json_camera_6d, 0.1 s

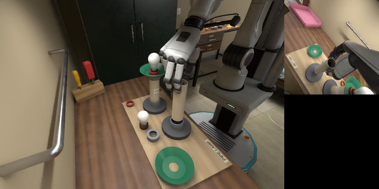R 145 -40 539, 6 80 59, -70 46 -55, 40, tips 22 36 176, 34 97 178, 9 97 177, -14 61 79, -31 59 72. Base. Camera 555, -6 -80 -59
{"arm": {"position": [0.145, -0.040, 0.539], "rotation": [0.714, 0.382, -0.586, -0.698, 0.457, -0.552], "gripper": 0.040, "thumb": [0.022, 0.036, 0.176], "index": [0.034, 0.097, 0.178], "middle": [0.009, 0.097, 0.177], "ring": [-0.014, 0.061, 0.079], "little": [-0.031, 0.059, 0.072]}, "base": [0.000, 0.000, 0.000]}

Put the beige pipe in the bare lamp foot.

{"arm": {"position": [0.146, -0.030, 0.547], "rotation": [0.714, 0.382, -0.587, -0.698, 0.456, -0.552], "gripper": 0.025, "thumb": [0.027, 0.076, 0.162], "index": [0.031, 0.075, 0.172], "middle": [0.008, 0.078, 0.170], "ring": [-0.014, 0.062, 0.079], "little": [-0.030, 0.059, 0.072]}, "base": [0.000, 0.000, 0.000]}
